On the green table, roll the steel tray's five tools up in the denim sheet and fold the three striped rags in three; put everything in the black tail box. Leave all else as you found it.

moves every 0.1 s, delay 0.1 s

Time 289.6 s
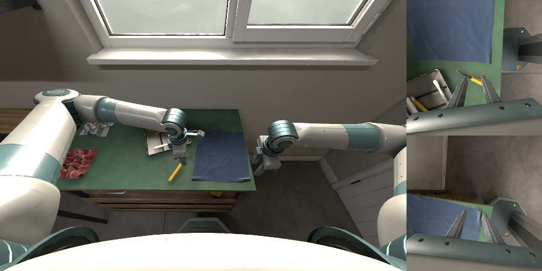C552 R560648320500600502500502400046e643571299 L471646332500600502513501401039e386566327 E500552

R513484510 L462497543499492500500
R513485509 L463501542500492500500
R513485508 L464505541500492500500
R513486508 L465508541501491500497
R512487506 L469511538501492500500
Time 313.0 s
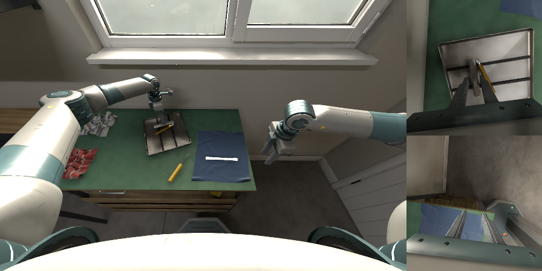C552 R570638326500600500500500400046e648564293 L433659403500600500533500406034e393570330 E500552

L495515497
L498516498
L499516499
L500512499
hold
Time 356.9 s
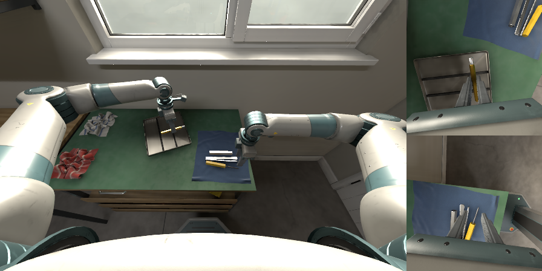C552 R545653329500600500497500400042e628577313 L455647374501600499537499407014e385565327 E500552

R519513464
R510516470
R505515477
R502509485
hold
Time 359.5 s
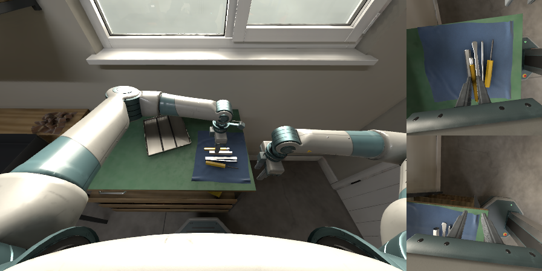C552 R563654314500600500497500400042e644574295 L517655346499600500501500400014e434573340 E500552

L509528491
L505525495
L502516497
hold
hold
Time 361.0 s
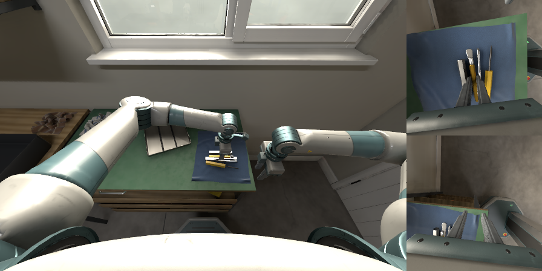C552 R563654314500600500497500400042e644574295 L522666343500600500499500400014e439581338 E500552

L499499499500500500507
hold
hold
hold
hold
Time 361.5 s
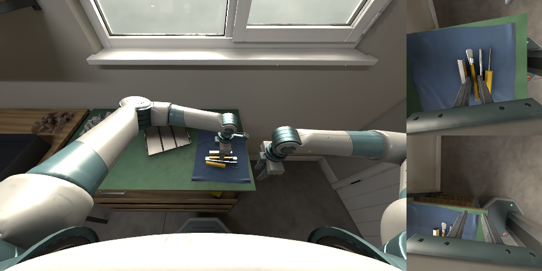C552 R563654314500600500497500400042e644574295 L522666343500600500499500400021e439581338 E500552

hold
L499493499
L499486499500500500503
L498480498
L496478497500501500540
L492483496500501500540
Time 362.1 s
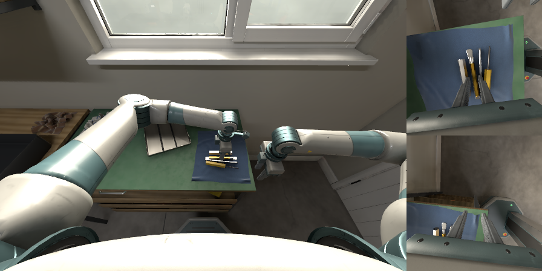C552 R563654314500600500497500400042e644574295 L522662342500600500499500400039e439579339 E500552

L488489494500502500540e491490503
L486495493500502500540e489493502
L486497494500502500525e489496501
L490498496
hold
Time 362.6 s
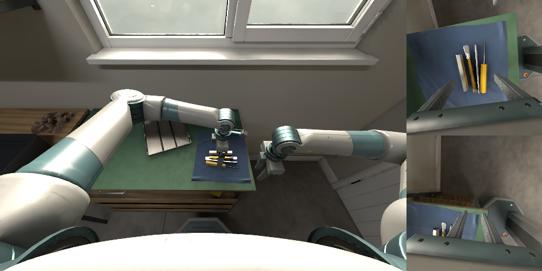C552 R563654314500600500497500400042e644574295 L518659341500600501496501400119e435575340 E500552

hold
hold
hold
L499499499
L500500499500500500496
L501506499500499500500
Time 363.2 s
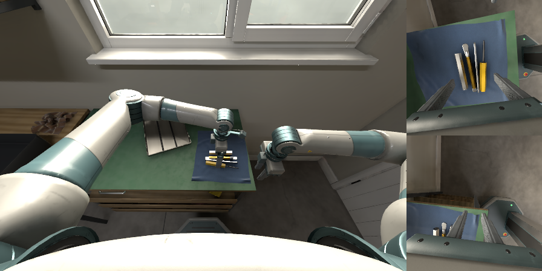C552 R563654314500600500497500400042e644574295 L517659340500600500496500400115e434575339 E500552

L502513500500499500497
L503518500
L504520500500499500497
L504521500
L504520501500499500500
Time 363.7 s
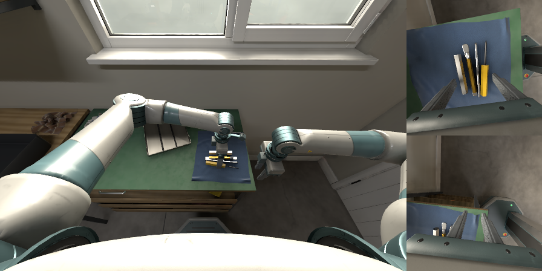C552 R563654314500600500497500400042e644574295 L519666341500600500497500400109e436580338 E500552

L503514500
hold
L500502499
L499500500
hold
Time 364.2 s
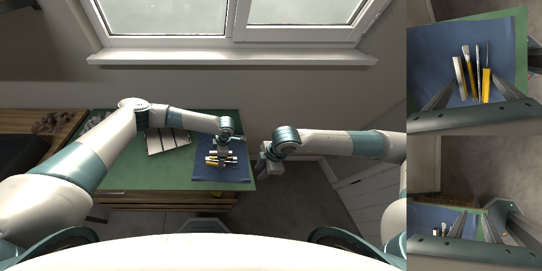C552 R563654314500600500497500400042e644574295 L520669341500600500498500400109e437582338 E500552

hold
hold
hold
L498499499
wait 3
L499499499500500500497
L499499499500500500496
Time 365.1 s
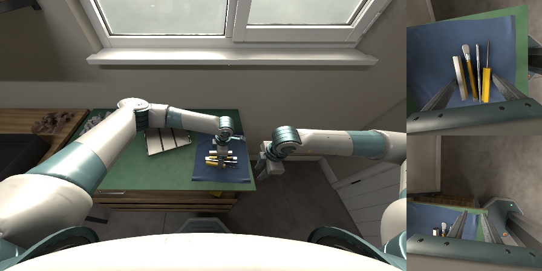C552 R563654314500600500497500400042e644574295 L519670341500600500498500400109e437582338 E500552

hold
hold
L500499499500500500497
hold
L500499500500500499497
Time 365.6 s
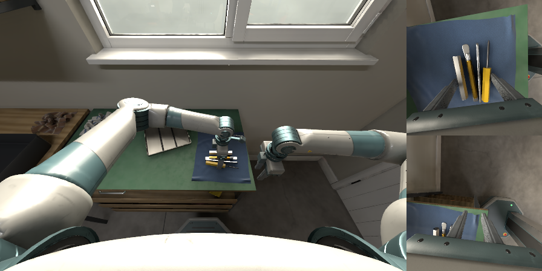C552 R563654314500600500497500400042e644574295 L519670341499600500498500400102e437582338 E500552

hold
L499499499500500500497
hold
L499499499500500500497
hold
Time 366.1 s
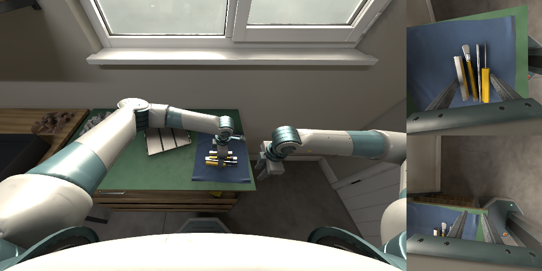C552 R563654314500600500497500400042e644574295 L520670341500600500498500400096e437582338 E500552

L499499499500500500497
L499499499
L499499499500500500497
hold
L499499499500500500497
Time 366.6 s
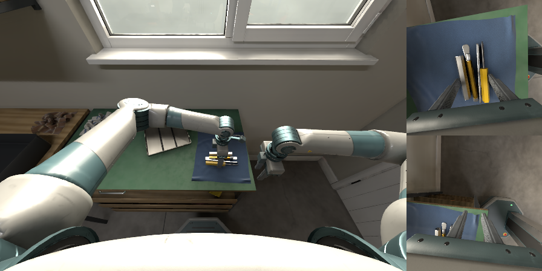C552 R563654314500600500497500400042e644574295 L519670341500600499498499400087e437582338 E500552

hold
L499499499500500500497
hold
L500499500500500500497
hold
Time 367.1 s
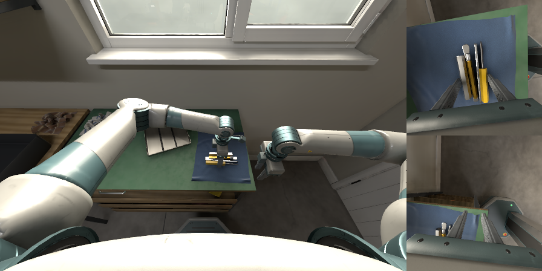C552 R563654314500600500497500400042e644574295 L519670341500600499498499400078e437582338 E500552

L500499499501500500497
L499499499
hold
L499499499500500499500
hold
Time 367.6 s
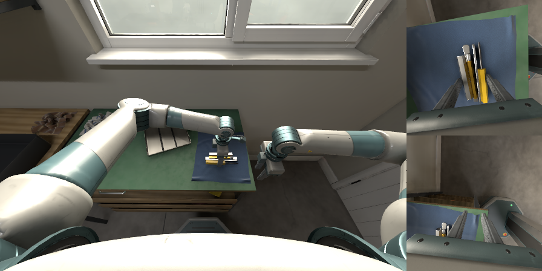C552 R563654314500600500497500400042e644574295 L520670341499600500498500400075e437582338 E500552

L499499499500500500497
L499499499500500500496
hold
L499499499500500500497
hold
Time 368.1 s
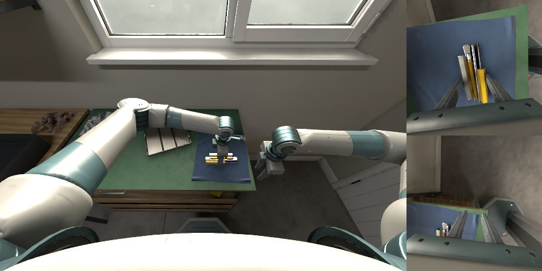C552 R563654314500600500497500400042e644574295 L520670341500600500498500400071e437582338 E500552

hold
hold
hold
hold
hold
hold
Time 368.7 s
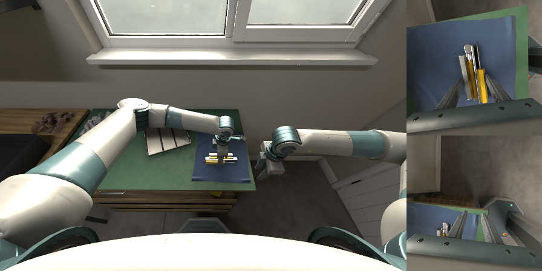C552 R563654314500600500497500400042e644574295 L520669341500600500498500400068e437582338 E500552

hold
hold
hold
hold
hold
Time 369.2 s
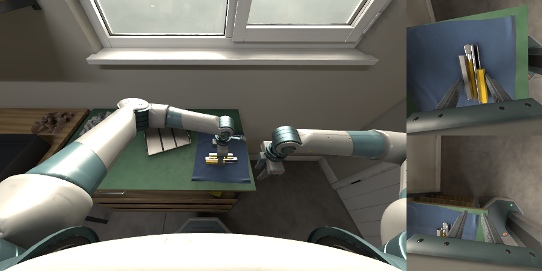C552 R563654314500600500497500400042e644574295 L520669341500600500498500400068e437582338 E500552

L499499499500500500514
hold
hold
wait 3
L499487499
R497501499 L498475499500500500494
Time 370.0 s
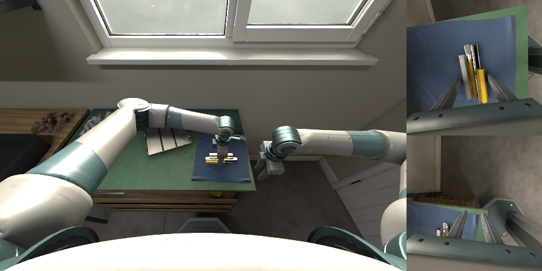C552 R563654314500600500497500400042e644574295 L520670341500600500498500400082e437582338 E500552

R495502498 L496468497
R491504497500500500497 L491470493500500500489
R488506497 L479477483e479486503
R484507497e489507513 L467483473500500499488e468489501
R482508497501499500500 L456489463
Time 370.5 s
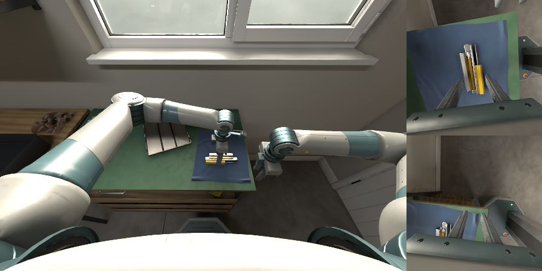C552 R561655314500600500497500400039e643576296 L517659339500600500498500400065e433577339 E500552

R481508496501499500495 L450493458500500500490
R483510496 L451499457
R486512496 L455505459499500501493
R489513498 L462512465
R492512498 L469516470499500500496
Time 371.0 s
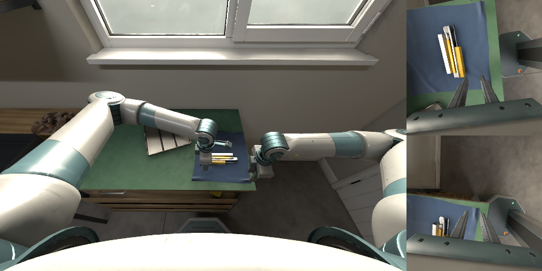C552 R555659313500600500498500400034e638580301 L499657324500600501498501400036e417576337 E500552

R494510498 L476517477
R495508498500500500497 L482515482
L489510489
hold
hold
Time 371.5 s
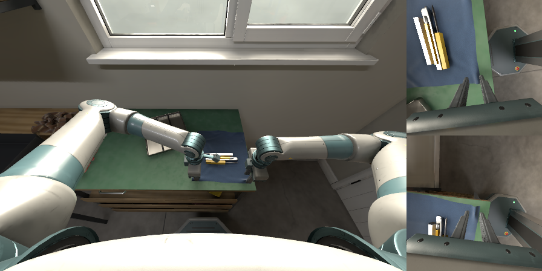C552 R552664312500600500498500400031e636584302 L490664315501600500498500400032e408581333 E500552

hold
L499499499
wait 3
R500506499 L499506499
R500512499 L499512498
R500517498 L499517497
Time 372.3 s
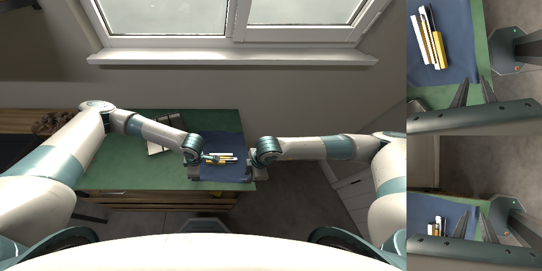C552 R552665312500600500498500400031e635585302 L489665314500600500498500400032e408583333 E500552

R500517498 L499517497
R499512498 L499513497
hold
hold
hold
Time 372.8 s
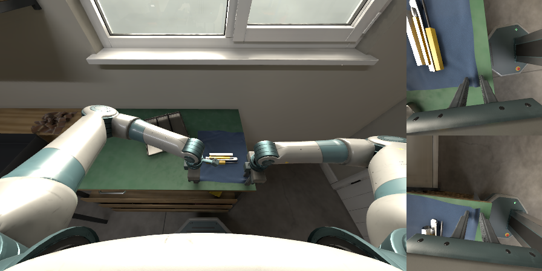C552 R552670312500600500498500400031e635587301 L489670314500600500498500400032e408586332 E500552

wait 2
R500500499
R500501499 L500501499
R499502499
R499502500500500500496 L499502499500500500496
R499502500 L499502500
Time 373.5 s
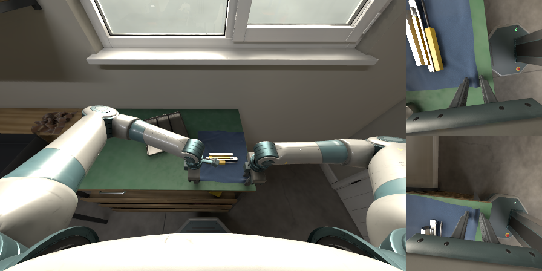C552 R553671312500600500498500400031e635587301 L489671314500600500498500400030e408586332 E500552

R499502500500500500495 L499502500500500500494
R499502501 L499502501
R500502501500500500495 L499501501500500500496
R500501502
R500501502500500500495 L499501501499500500495
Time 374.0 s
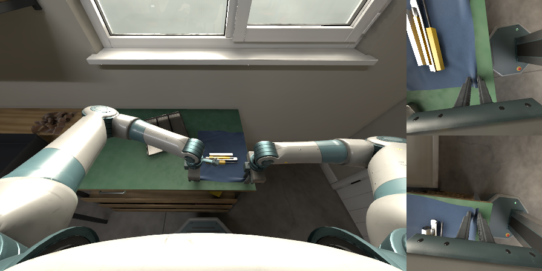C552 R552671312500600500498500400019e635587301 L489671315500600501498501400019e408586332 E500552

R500501503
R499501502500500500493 L499502501500500500493
R499501502500500500493 L499502501500499500493
R499501500500500500495 L499501500
hold
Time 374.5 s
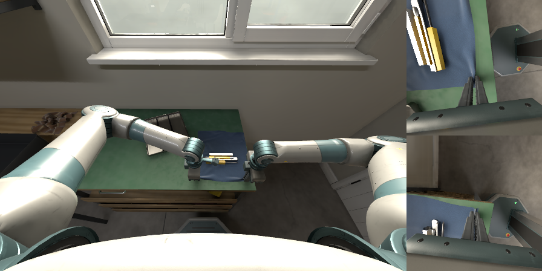C552 R552671313500600500497500400002e635587302 L489671316500600500498500400008e408586332 E500552

hold
L499502500
hold
hold
L499501500
hold
hold
L499502500
hold
hold
L499501500
hold
hold
L499502500
hold
hold
L499501500
hold
L499502500
hold
hold
L499501500
hold
hold
L499502500
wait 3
L499501500
R499502500
L499502500
R499501500
hold
hold
L499501500
hold
hold
L499502500
hold
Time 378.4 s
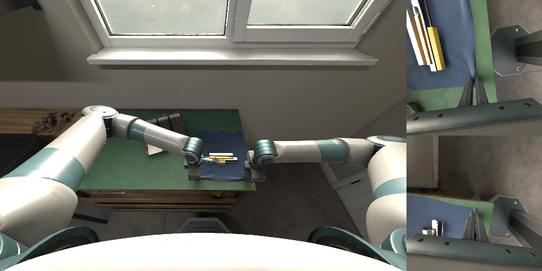C552 R552671313500600500497500400002e635587302 L489671316500600500498500400008e408586332 E500552

hold
hold
L499501500
hold
L499502500
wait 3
L499501500
hold
hold
R499495502498499500500 L499495502498500500500
R500487504495499500500 L499488504495501500500
R500478508491499500500 L499480507491501500500
R500471510487499499500 L499474510488500501500
R500469512485499499500 L499473512486500501500
R499470515485500500500 L500474514485500500500
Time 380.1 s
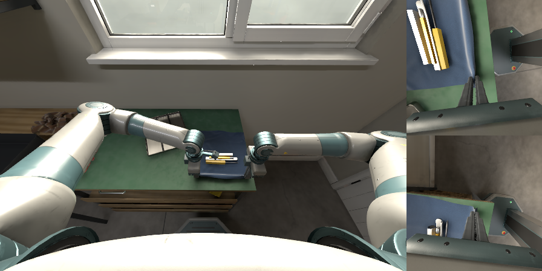C552 R553665315500600492498492400002e634583304 L489666317500600492498492400008e407582333 E500552

R499473517484500500500 L500476516484500500500
R499475520485500500500 L500478517484500500500
R499479521485500500500 L500482519485500500500
R500484522485500500500 L501486519485500500500
R500489522485500500500 L501491519485500500500
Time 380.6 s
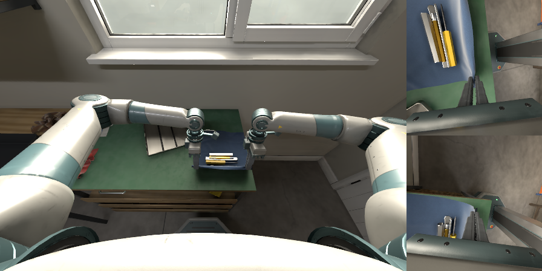C552 R553655323500595470499470405002e630577311 L489656324499595470498470405008e407576334 E500552

R500494522485500500500 L501494520485500500500
R499496523485500500500 L500497520485500500500
R500497524485500500500 L500498521485500500500
R500497524485500500500 L500498522485500500500
R500499525485500500500 L500499522486500500500
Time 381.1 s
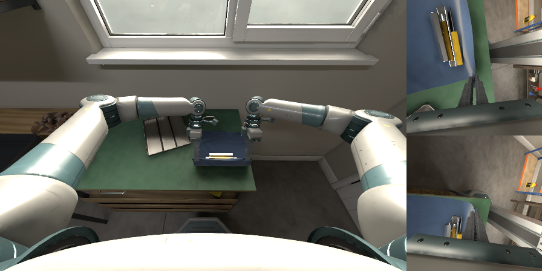C552 R553652332500587450498450413002e621577318 L490654333499586450498450414007e413578335 E500552

R500505525485500500500 L500505522486500500500
R500513525486500499500e456506525 L500510522486500500500
R500520523487499499500e452504525 L500515521487500500500
R500522521489499499500e451503524 L500518519489500500500
R500520516491500500500e456504519 L500517514491500500500
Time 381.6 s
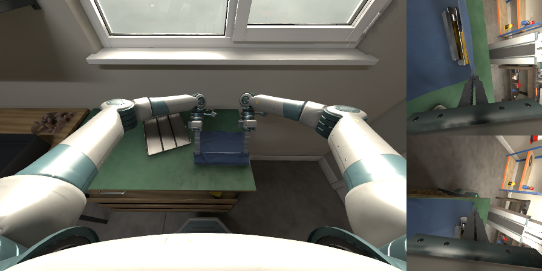C552 R553655343500574432498432426002e606580327 L490656342500574433498433426007e426583336 E500552

R500516512494500500500 L500514510494500500500
R500510507
L499504501499500501500
hold
hold
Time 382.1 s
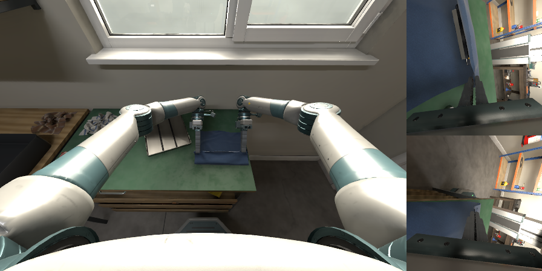C552 R553662348500567426499426433002e594582331 L490662347500567426498426433007e438588335 E500552

hold
hold
R500501500 L499501501
R500502501 L499502502
R500504502 L499504502
R500504502 L500504502
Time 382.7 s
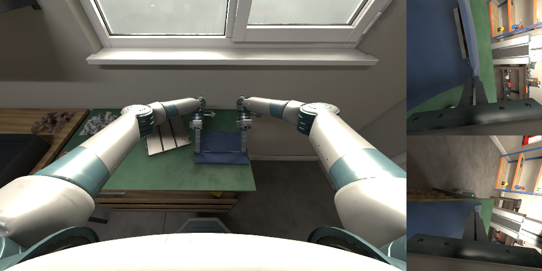C552 R553663348500567426499426433002e594582332 L490663347500567426499426433007e439588335 E500552

R500503501
L499501500
hold
hold
hold
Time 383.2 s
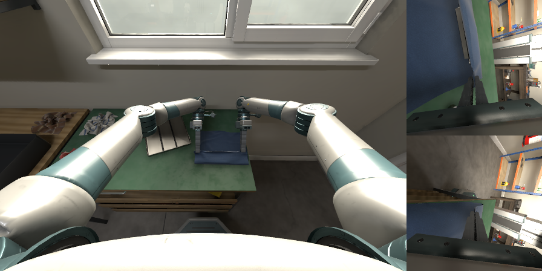C552 R553664349500567426499426433002e593583332 L490664348499567426498426433007e441589335 E500552

R500499499500500500528 L499499499500500500523
hold
hold
hold
hold
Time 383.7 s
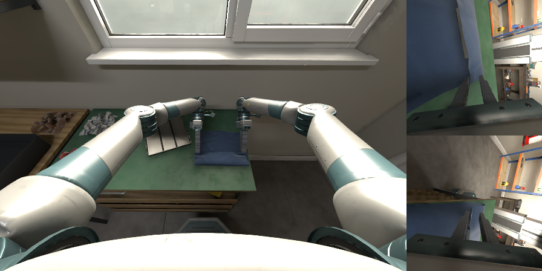C552 R554664349500567426499426433030e593583332 L490664348499567426499426433030e441589335 E500552

hold
hold
hold
R499498499 L500499497
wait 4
R499494506501500499500 L499493506501500499500
R500488514502500499500 L499487514503500499500
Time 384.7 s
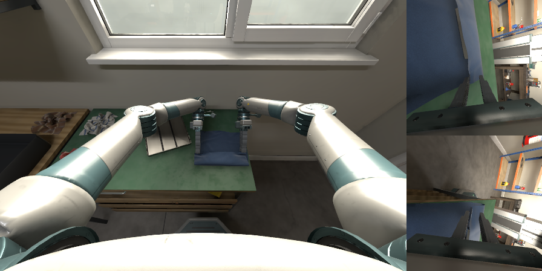C552 R553664349500567426499426433030e592583332 L490664348499567426498426433030e441588335 E500552

R500483522506500499500 L499482522506500499500
R501482525510500500500 L499482526510500499500
R501483526514500500500 L500483526514500500500e493476508
R501485524516500500500 L501485525517500500500e486475508
R501488522518500500500 L502487523518500500500e483476507
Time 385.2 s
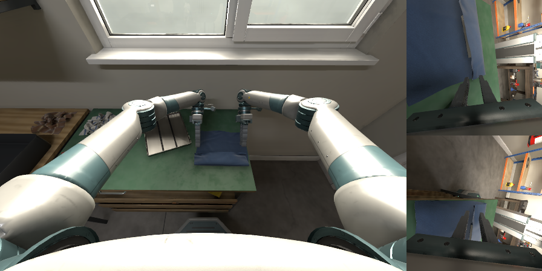C552 R554658359500575434498434425030e594576333 L491658358500575434498434425030e439580338 E500552

R501489520519500500500 L502489521518500499500e482479506
R501491519519500500500 L503491521518500499500
R501493519518500500500 L503492521518500499500
R501495520518500500500 L503495522519499500500
R502497521518501500500 L503497523519499500500
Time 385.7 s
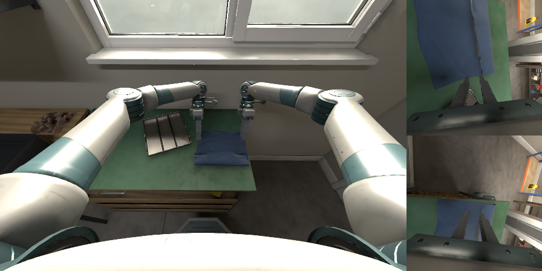C552 R554655367501589453498454411030e602569332 L492654366500588453497453412030e432573339 E500552

R502500523519501500500 L503501526519500499500
R502503524519501500500 L503504528518501499500
R502508526519501500500 L503509530518501499500
R503512526518501500500e507501496 L503512531518501499500
R503515525517500500500e505502497 L503514529517501500500
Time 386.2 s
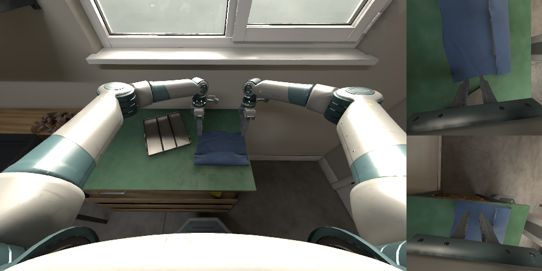C552 R555655377500598478497478402030e609566329 L493655377500597478497478403030e428569340 E500552

R502514522515500500500 L502514526515501500500
R501512518512500500500 L502513521512500500500
R501509513509501500500 L501510516510500499500e503503500
L501506509
R500502503503500500500
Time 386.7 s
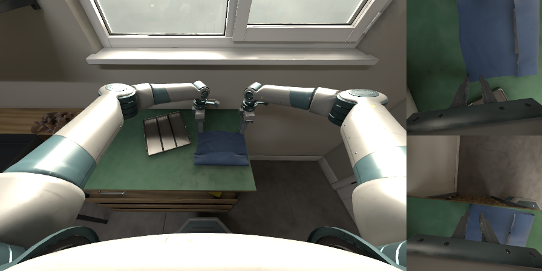C552 R556661386500600497497497400030e611567327 L494661388500600497497497400030e428570340 E500552

hold
hold
hold
R499504500 L499504500
R499509500 L499509500
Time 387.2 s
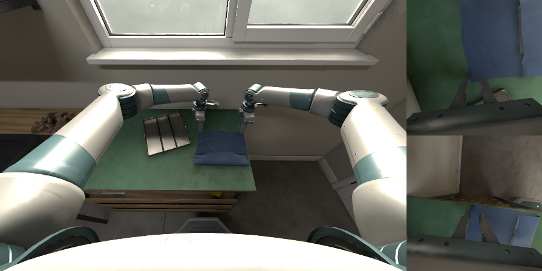C552 R557662387500600500497500400030e611567327 L494662389501600500496500400030e428570340 E500552

R499514500 L499514500
R500515500 L499516500
R500516500 L499516500
R500514500 L499514500
R499510500 L499510500
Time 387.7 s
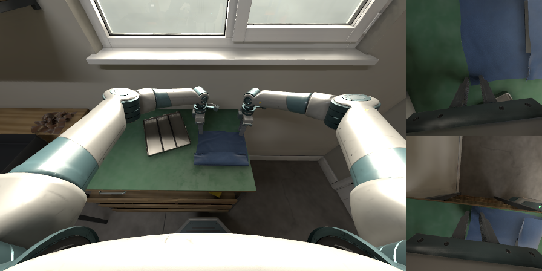C552 R557668387500600499497499400030e610570327 L494668390501600500496500400030e430574339 E500552

hold
hold
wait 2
R499499499 L499500499
R499501499 L499501499
R499502499 L499502499
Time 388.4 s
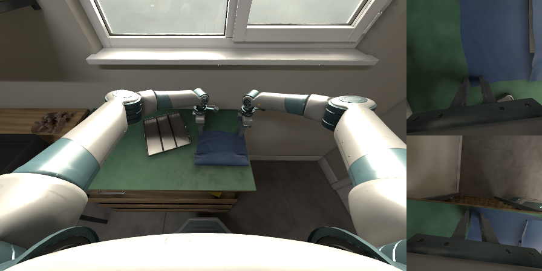C552 R557671387500600500497500400030e609572327 L494670390501600500496500400030e431576339 E500552

R499503499 L500503498
R499503498500500500497 L500503498500500500497
hold
R499502498501500500496 L499503498500500500496
hold
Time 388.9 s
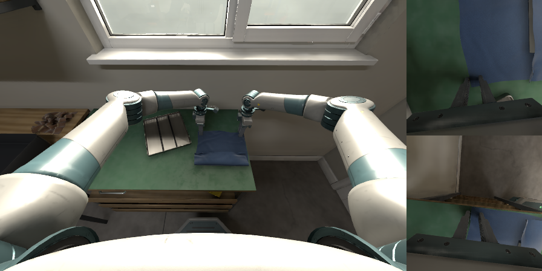C552 R557671388500600499497499400024e609573328 L494671390500600499496499400024e431576339 E500552

R499503498501500500495 L499502498501500500495
hold
R500502498500500500495 L499503498501500500495
hold
R500502499500500500493 L499502498500500500493
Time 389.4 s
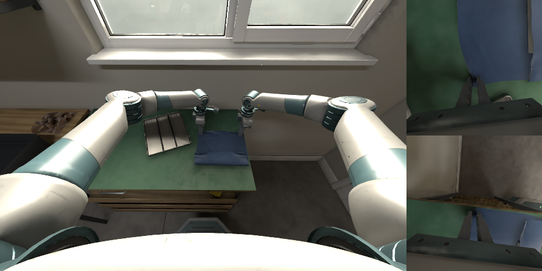C552 R557671387500600499497499400014e609572328 L494671390500600500496500400014e431576339 E500552

R500502499501500500493 L499502498500500500493
L499502499500500500495
hold
hold
hold
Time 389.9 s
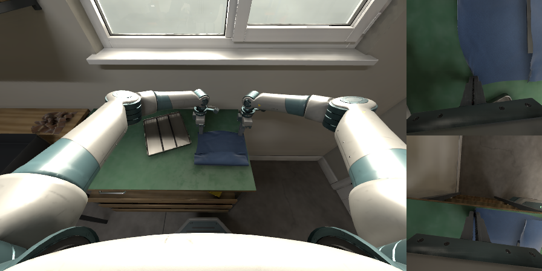C552 R557671387500600500497500400007e610572328 L494671389500600500496500400002e431576339 E500552

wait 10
L499503499
R500503499
L499502499
R500502499
hold
hold
R500503499
hold
R500502499
hold
L499503499
hold
R500503499 L499502499
hold
hold
R500502499
L499503499
hold
L499502499
R500503499
hold
hold
R500502499
L499503499
hold
hold
R500503499 L499502499
hold
hold
R500502499
hold
L499503499
R500503499
L499502499
R500502499
hold
hold
hold
R500495496501501499500 L499495497502500500500
R499487494503501499500 L498487495504500500500
R499479492505500500500 L498479493505500500500
